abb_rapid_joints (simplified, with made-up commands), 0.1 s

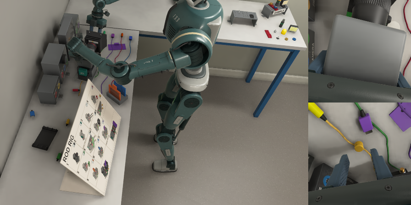R joints 68 43 -82 74 89 -65 -41, 559 -235 62, 12 28 -95, -93 38 0, 41. L joints 69 16 -74 57 -87 74 116, 562 25 102, -8 -45 -89, -99 17 0, 82. Torso joints 495. Base. Camera 244 1196 1226, -5 -63 -77, -99 -5 10
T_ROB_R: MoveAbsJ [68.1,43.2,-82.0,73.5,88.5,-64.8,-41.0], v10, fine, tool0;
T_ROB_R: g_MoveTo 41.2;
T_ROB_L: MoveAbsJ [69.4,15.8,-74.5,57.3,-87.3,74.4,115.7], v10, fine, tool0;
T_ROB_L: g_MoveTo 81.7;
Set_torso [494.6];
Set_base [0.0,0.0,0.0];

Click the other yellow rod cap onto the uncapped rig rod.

T_ROB_R: MoveAbsJ [66.5,41.1,-82.1,70.5,88.0,-63.3,-42.2], v150, fine, tool0;
T_ROB_L: MoveAbsJ [69.0,15.5,-74.6,56.7,-87.4,74.0,115.2], v40, fine, tool0;
T_ROB_L: g_MoveTo 68.9;
